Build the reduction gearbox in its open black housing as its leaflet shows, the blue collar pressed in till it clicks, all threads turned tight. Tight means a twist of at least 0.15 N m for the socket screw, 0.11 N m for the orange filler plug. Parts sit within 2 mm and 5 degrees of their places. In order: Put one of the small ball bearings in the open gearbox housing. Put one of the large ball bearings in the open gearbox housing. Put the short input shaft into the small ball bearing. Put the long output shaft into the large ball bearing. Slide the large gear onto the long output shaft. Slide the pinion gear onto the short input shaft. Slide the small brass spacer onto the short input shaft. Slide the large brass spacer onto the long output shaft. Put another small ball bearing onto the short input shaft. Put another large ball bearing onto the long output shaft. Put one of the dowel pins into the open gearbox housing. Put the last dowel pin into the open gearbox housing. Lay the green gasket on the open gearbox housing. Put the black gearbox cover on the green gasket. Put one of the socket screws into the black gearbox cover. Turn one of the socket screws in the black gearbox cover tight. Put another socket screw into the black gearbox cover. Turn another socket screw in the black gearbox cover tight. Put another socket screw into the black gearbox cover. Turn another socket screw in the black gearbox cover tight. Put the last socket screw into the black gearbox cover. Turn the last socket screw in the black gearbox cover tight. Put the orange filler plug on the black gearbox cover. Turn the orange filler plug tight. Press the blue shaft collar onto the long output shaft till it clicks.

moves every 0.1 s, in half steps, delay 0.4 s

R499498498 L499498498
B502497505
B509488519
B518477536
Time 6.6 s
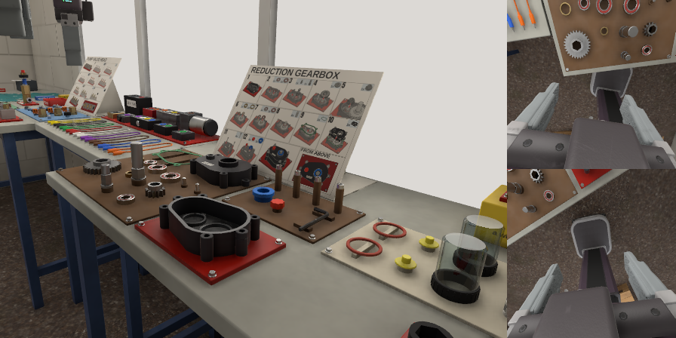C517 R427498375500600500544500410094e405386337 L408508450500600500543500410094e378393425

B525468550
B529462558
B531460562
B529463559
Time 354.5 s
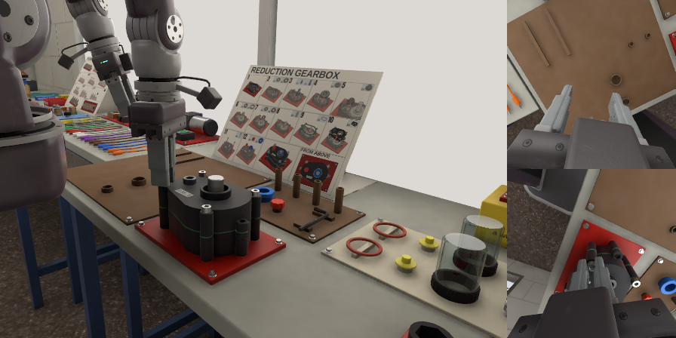C517 R468552389500600499540501592012e457428369 L433534460529595504512500401057e390424424

R500498500500616500500
R500498500502616499500
R500498500502616499500
R500498500502618499500
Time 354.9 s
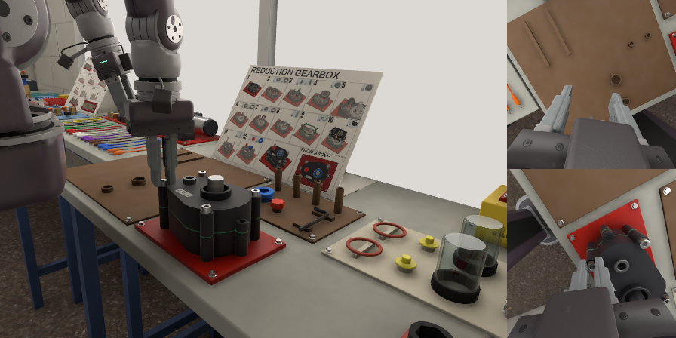C517 R468552389500600499596500527012e457428369 L433534460530595504512500401057e390424424

R502498499502618499500
R502498499502616499500
R502498499502616499500
R502496499500616500500
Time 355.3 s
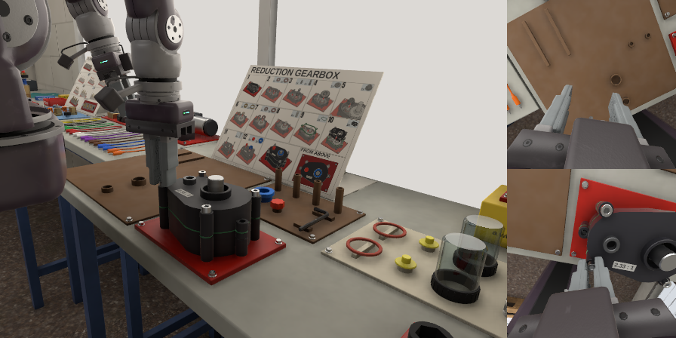C517 R468552389500600499581500441012e457428368 L433534460529595504512500401057e390424424

R502496499502616499500
R502496499502616499500
R502496499502616499500
R502496499502616499500
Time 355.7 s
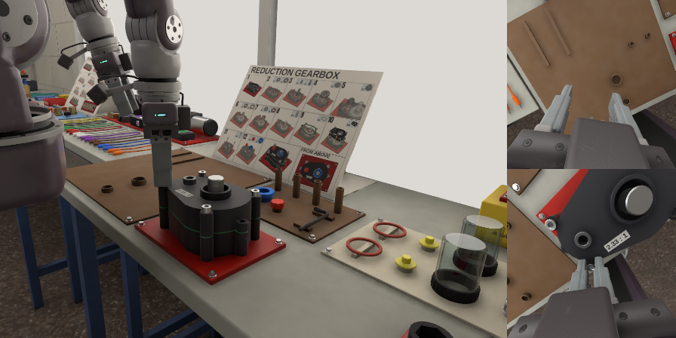C517 R468552389500600499505499400012e457429368 L433534460530595504512500401057e390424424

R502496499502616499500
R502496499502616499500
R502496499502618499500
R502496499499608498500
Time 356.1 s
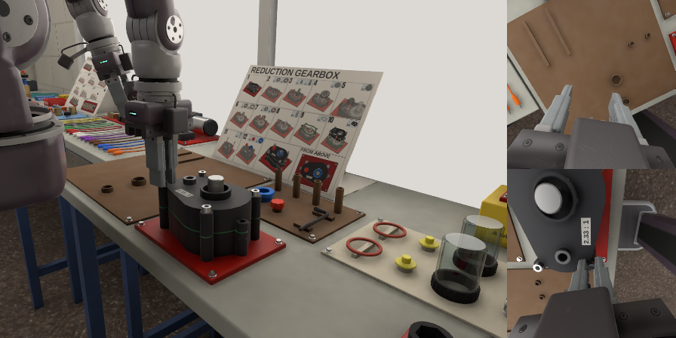C517 R468552389500600499426499433012e457429368 L433534460530595504512500401057e390424424

R500496497499568498500
hold
hold
hold
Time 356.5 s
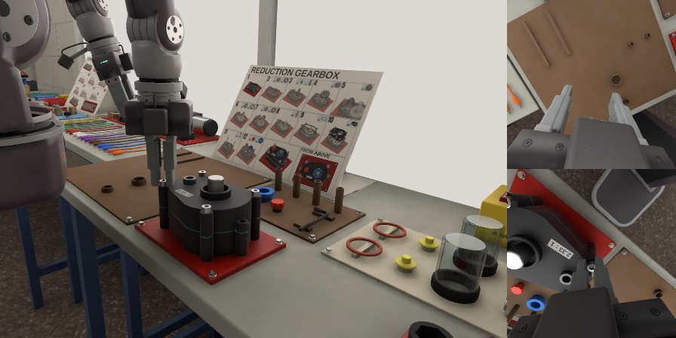C517 R468552389500600499401500513012e457429368 L433534460529595504512500401057e390424424

R500496497500450500510
R500496497500400500509
R500496497500384500500
R499500498500384500500
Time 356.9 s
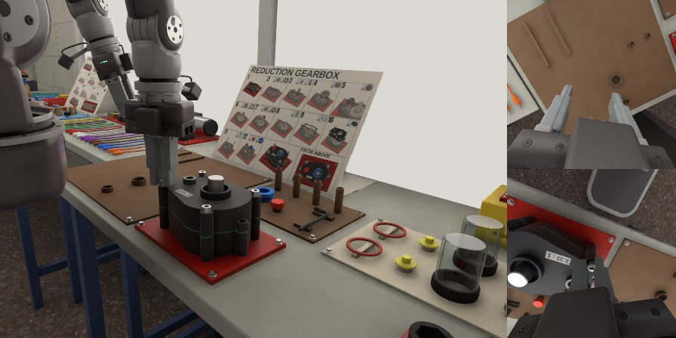C517 R468552389500600499403500524012e457429368 L433534460529595504512500401057e390424424

R499500498500384500500
R499498498500384500500
R499498498500384500500
R499500498498382501500
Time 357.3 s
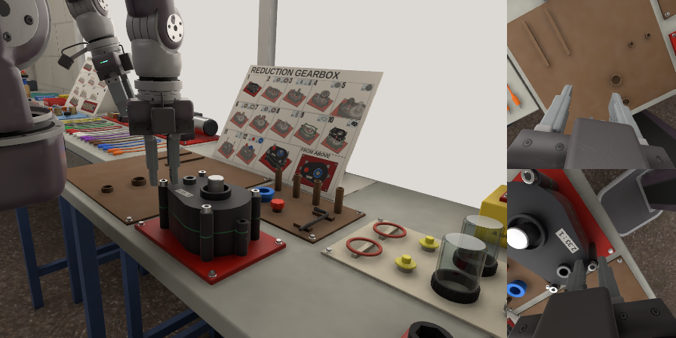C517 R468552389500600500416500445021e457429368 L433534460529595504512500401057e390424424

R499500498498382501500
R499498498500382500500
R499498498500384500500
R499500498500384500500
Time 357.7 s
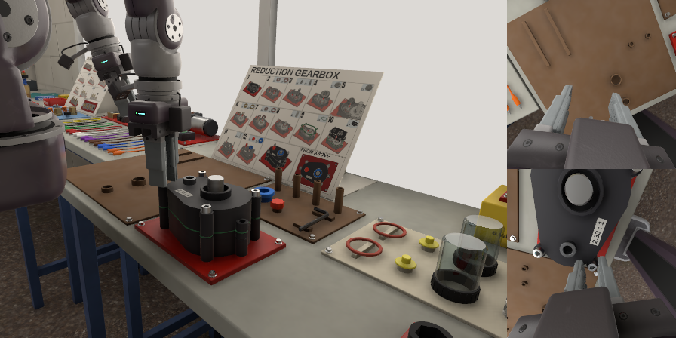C517 R468552389500600500490500400021e457428368 L433534460529595504512500401057e390424424

R500500497500384500500
R500498497500384500500
R500498500498382501500
R500500500499382498500
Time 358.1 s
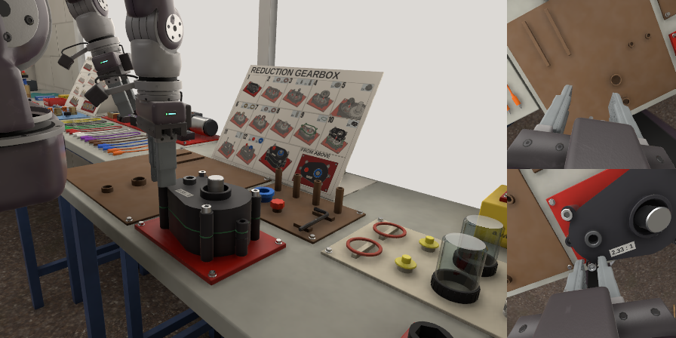C517 R468552389500600500572500430021e457428368 L433534460529595504512500401057e390424424

R499500498500384500500
R498498497500382500500
R499498498500384500500
R500498500500384500500
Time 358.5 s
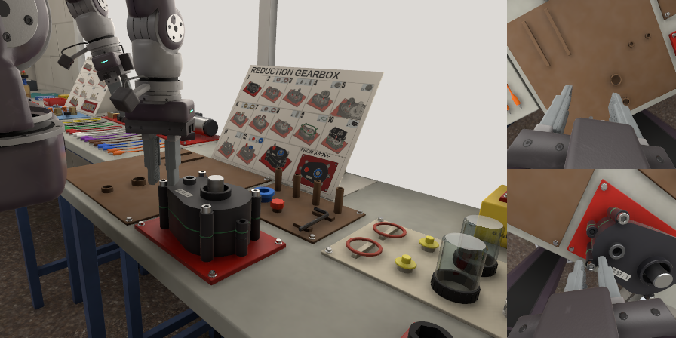C517 R468552389500600500599500512021e457428368 L433534460529595504512500401057e390424424

R500498500500384500500
R499498498500382500500
R500500497500382500500
R500500497500382500500
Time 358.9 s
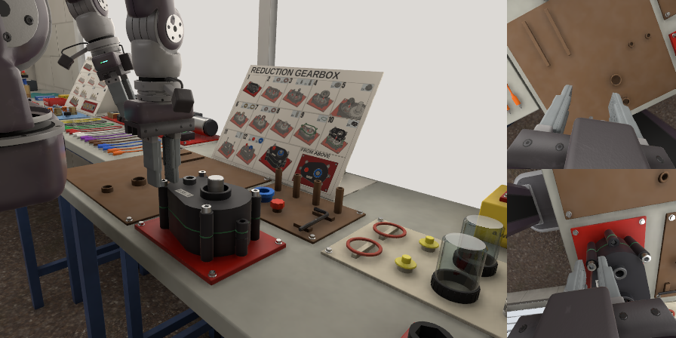C517 R468552389500600500552500585021e457428368 L433534460529595504512500401057e390424424

R499498498500382500500
R499498498500392500500
R500498500500432500500
hold
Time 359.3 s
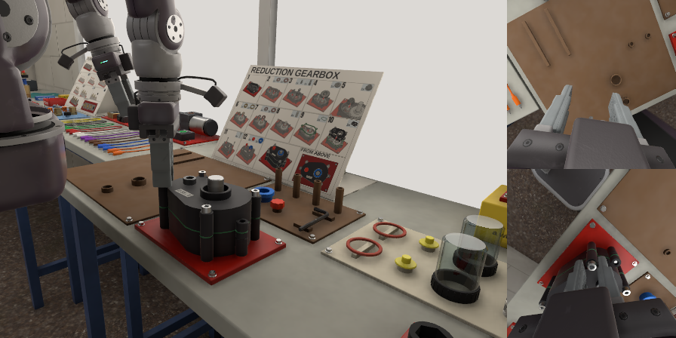C517 R468552389500600499466501594021e457428369 L433534460529595504512500401057e390424424

hold
hold
R499500498500550500479
R499500498502600499500
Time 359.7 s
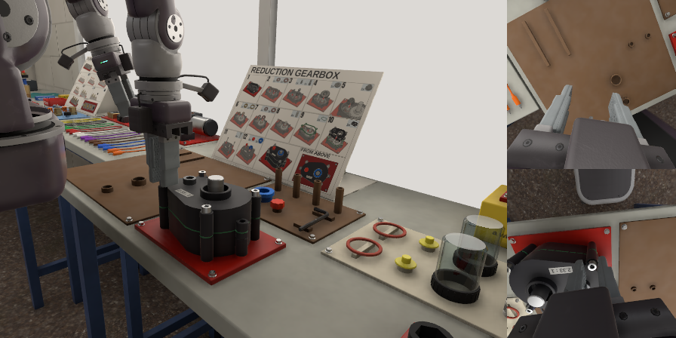C517 R468552389500600499423501564021e457428369 L433534460529595504512500401057e390424424

R499498498502614499500
R499498498500616500500
R499498498500618500500
R499498498502618499500
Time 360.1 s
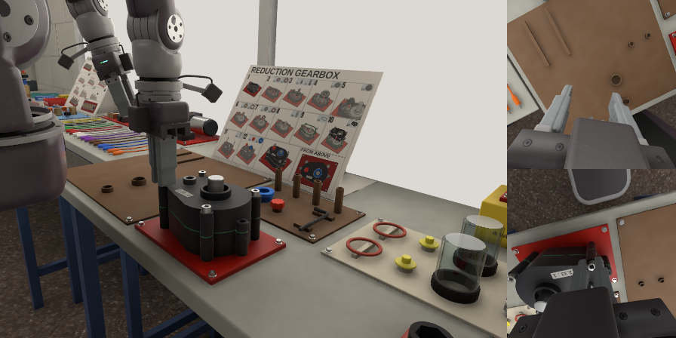C517 R468552389500600500452500588011e457428369 L433534460529595504512500401057e390424424

R499498498502618499500
R499498498500616500500
R500498500500618500500
R500498500500618500500
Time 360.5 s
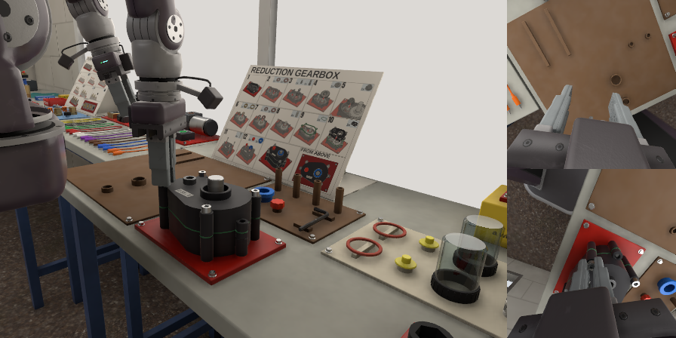C517 R468552389500600500539500592011e457428368 L433534460529595504512500401057e390424424

R500498500502618499500
R500498500502618499500
R500498500502618499500
R500498500502616499500
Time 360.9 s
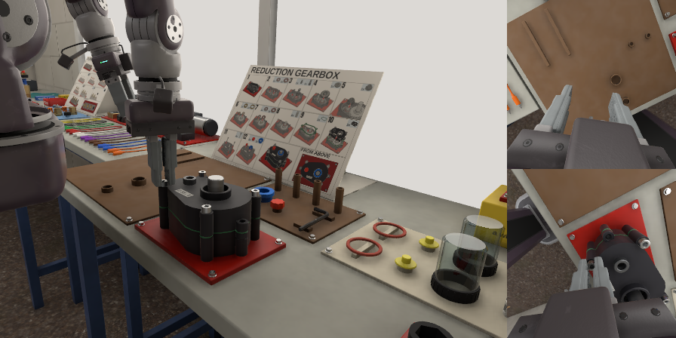C517 R468552389500600499596500528011e457428368 L433534460530595504512500401057e390424424

R501498502502618499500
R503498500502618499500
R503498500502618499500
R502500499500484500500
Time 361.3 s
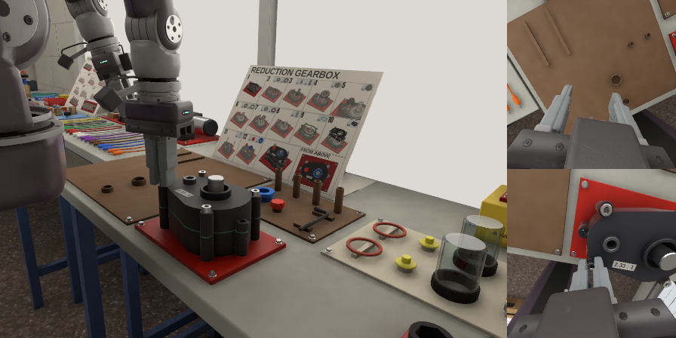C517 R468552389500600499581499442011e457429368 L433534460530595504512500401057e390424424

hold
hold
hold
hold
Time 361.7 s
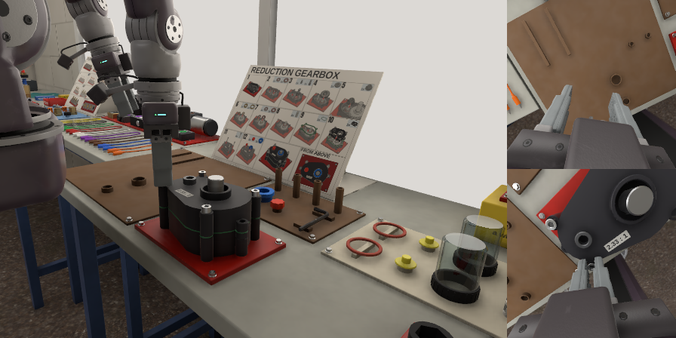C517 R468552389500600499545499411011e457429368 L433534460530595504512500401057e390424424

R499500498500544500500
R499500498500590500500
R499500498500604500500
R499498498502606499500
R499498498500606497500
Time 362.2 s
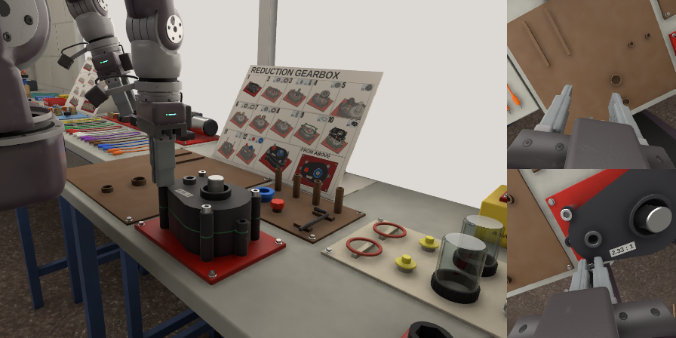C517 R468552389500600499551499414011e457429368 L433534460529595504512500401057e390424424

R499498498499606498500
R499498498500604500500
R499500498502604499500
R500500497502606499500
